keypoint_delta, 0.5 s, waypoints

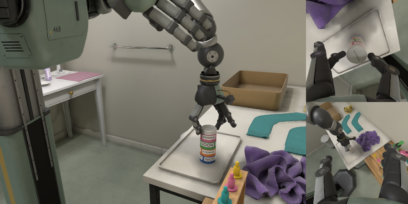R 46 28 534, 62 66 42, 48 10 -87, 126, tips 0 -75 145, 23 74 147, 0 74 147, -23 74 147. L 166 349 741, 0 100 -1, -90 0 -44, 56, tips 0 37 144, 23 -86 142, 0 -36 146, -23 -85 142. Camera 473, -1 33 95, 100 4 0

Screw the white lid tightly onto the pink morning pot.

R500500500500501500500501500 L500480502543500454460502540t500502501i500486489m500498500r500484488
